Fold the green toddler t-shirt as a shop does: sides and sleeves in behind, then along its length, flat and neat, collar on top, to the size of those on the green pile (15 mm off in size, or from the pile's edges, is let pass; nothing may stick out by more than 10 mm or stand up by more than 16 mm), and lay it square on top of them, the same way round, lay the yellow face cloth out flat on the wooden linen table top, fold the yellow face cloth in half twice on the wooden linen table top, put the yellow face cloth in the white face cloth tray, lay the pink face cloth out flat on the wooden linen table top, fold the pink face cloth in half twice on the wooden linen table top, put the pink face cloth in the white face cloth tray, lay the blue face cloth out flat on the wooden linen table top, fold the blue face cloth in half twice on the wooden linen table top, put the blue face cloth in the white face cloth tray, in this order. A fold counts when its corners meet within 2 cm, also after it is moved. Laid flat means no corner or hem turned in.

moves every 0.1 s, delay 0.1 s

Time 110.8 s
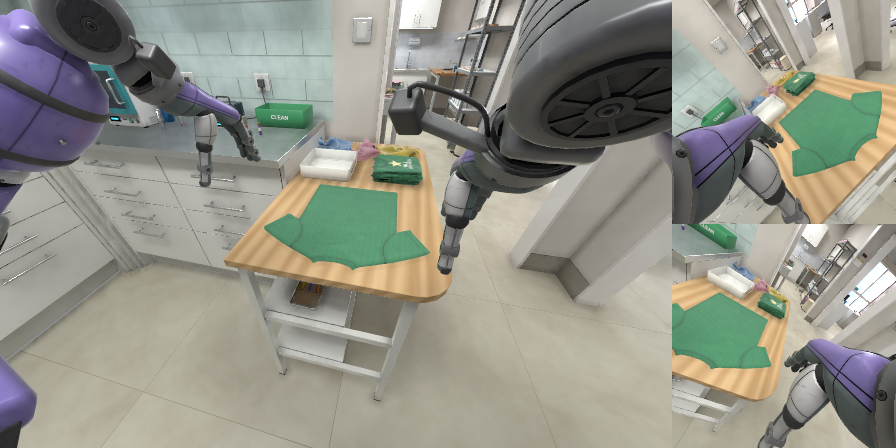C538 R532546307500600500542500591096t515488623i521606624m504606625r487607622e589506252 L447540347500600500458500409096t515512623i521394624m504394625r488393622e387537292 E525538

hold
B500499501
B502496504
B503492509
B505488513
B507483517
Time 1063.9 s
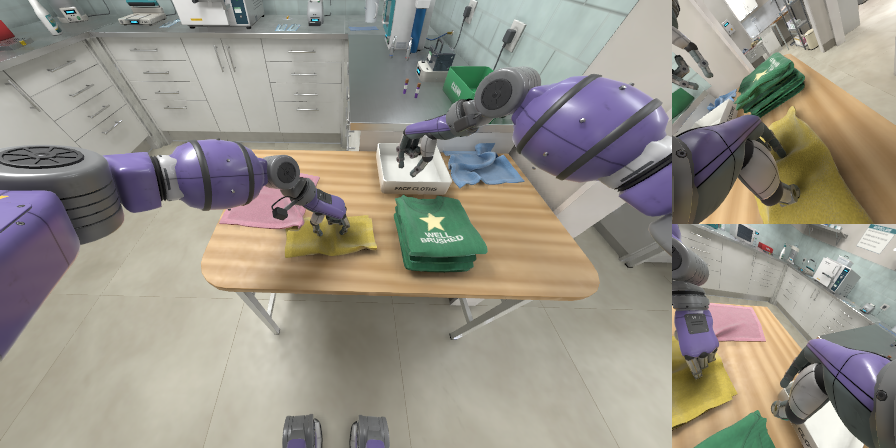C551 R538583361489599492443500582012t515528624i515565625m506544574r490540566e595542282 L491620340500600500400500492027t515482624i516424625m506457568r490460560e416544297 E500552

Lm500500501r500499502
L500502500m500500502
Lm500500503r500501502
L500502500t500500501m500500503r500501502
Li500500501
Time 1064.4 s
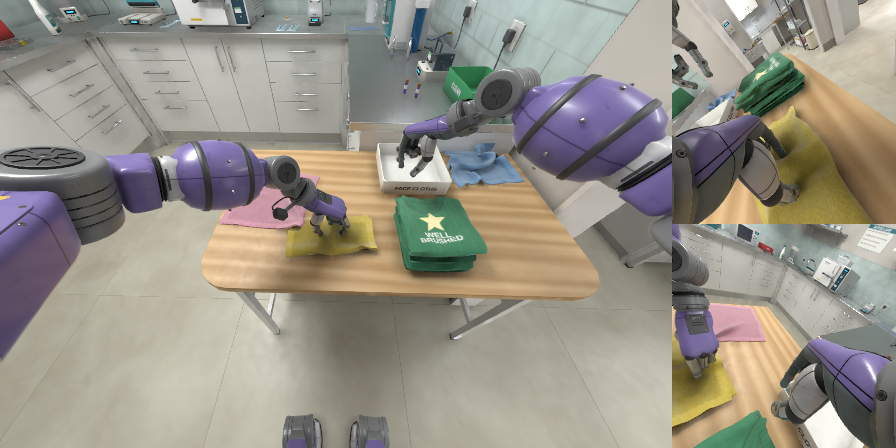C551 R538583361489599492443500582012t515528624i515565625m506544574r490540566e595542282 L491621341500600500400500492027t515482624i516424625m506457570r490459562e416544297 E500552

Lt500501500i500499500r500500502
L499502500t500505500i500496500m500500502r500500502
Lt500509500i500492500m500500503r500500502
Lt500510500i500491500r500500502
Lt500509500i499492500
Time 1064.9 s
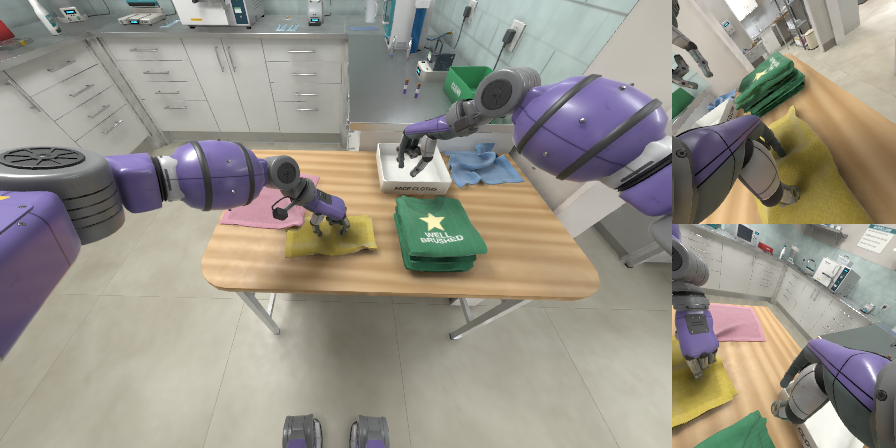C551 R538583361489599492443500582012t515528624i515565625m506544574r490540566e595542282 L491621341500600500400500492031t515485624i516421625m506457573r490460565e416544297 E500552

Lt500507500i499494500
Li499495500
hold
L499503499t500499500i500501500
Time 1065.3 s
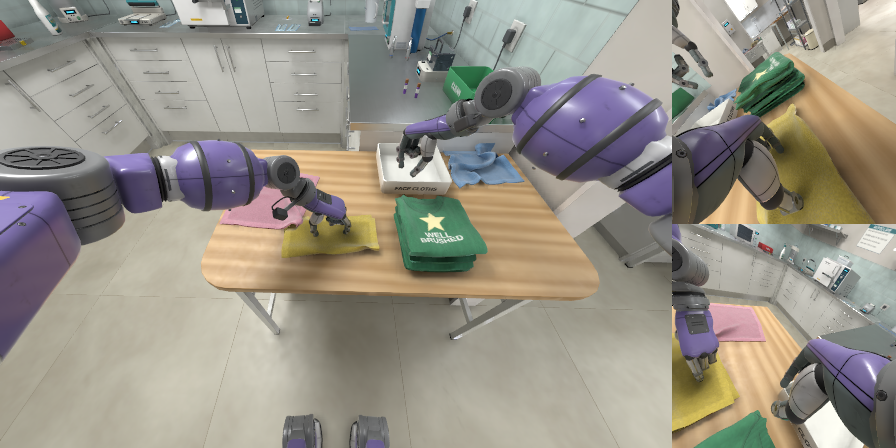C551 R538583361489599492443500582012t515528624i515565625m506544574r490540566e595542282 L491621341500600500400500492044t515493624i515413625m506457574r490460566e416544297 E500552

Lt501493500i501507500m500500499r500500499
Lt501489500i501512500m500500497r500500497
L499502500t501487500i501513500
Lt501488499i501512499m500500497r500500497
L498503500t500491499m500500497r500500497
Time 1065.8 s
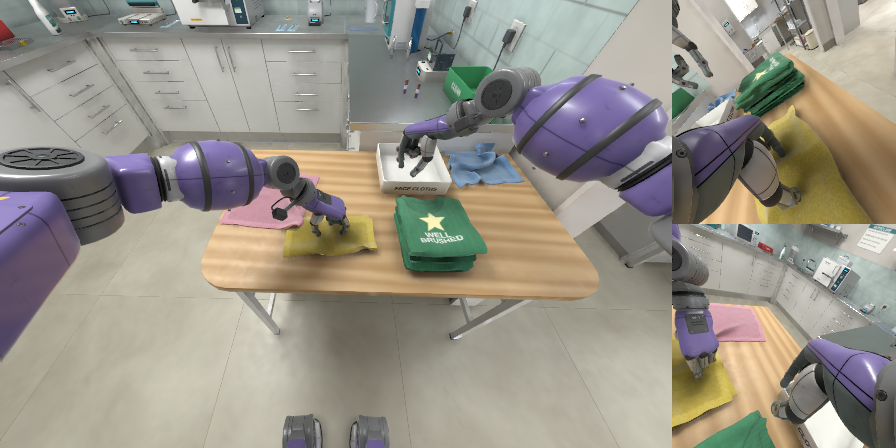C551 R538583361489599492443500582012t515528624i515565625m506544574r490540566e595542282 L491621341500600500400500492030t515484624i515423625m506457572r490460563e416544297 E500552

Lt500495500i500504500r500500498
L498502499t500501500i500498500m500500501r500500501
Lt500506501i500493501m500500504r500500504
Lt500507501i500492501m500500505r500500505
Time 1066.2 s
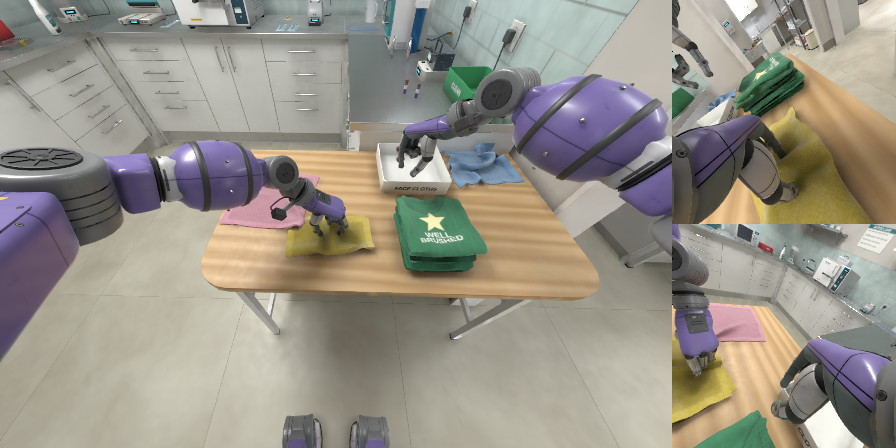C551 R538583361489599492443500582012t515528624i515565625m506544574r490540566e595542282 L490621341500600500400500492023t515480624i516427625m506457570r490460562e416544296 E500552

Lt500508501i499492501r500500503
Lt500507500i499494500
Li499495500
hold
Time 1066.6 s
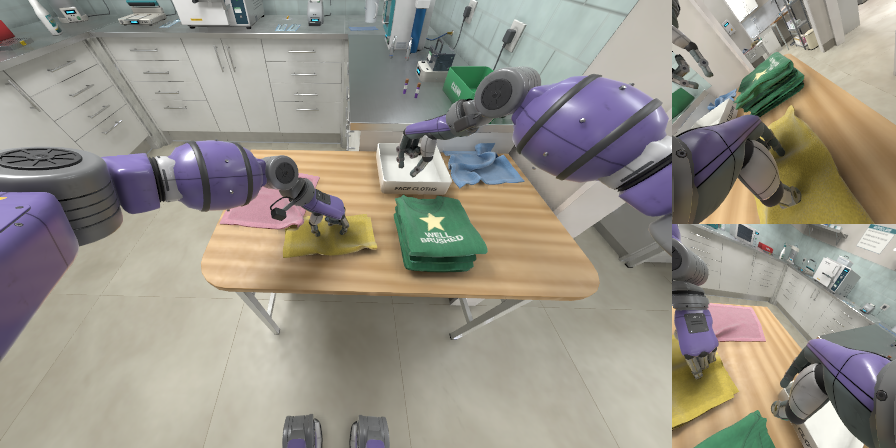C551 R538583361489599492443500582012t515528624i515565625m506544574r490540566e595542282 L490620341500600500400500492034t515487625i515419625m506457574r490460566e415544296 E500552

Lt500499500i500500501
Lt501493500i501506500m500500499r500500499
L499503500t501488499i501511499m500500497r500500497
Lt501487498i502513498
Lt500488498i501511498m500500497r500500497
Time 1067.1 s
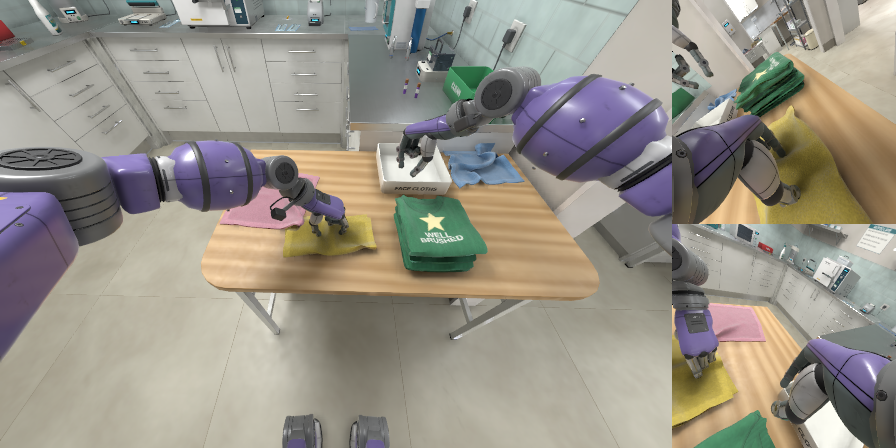C551 R538583361489599492443500582012t515528624i515565625m506544574r490540566e595542282 L490621341500600500400500492026t515481624i515425625m506457572r490460564e415544296 E500552

L498502499t500493499i500506499m500500497r500500497
L498502499t500497500i500502500r500500498
Lt500502501i499498501m500500501r500500501
L499503500t500505501i499496501r500500504
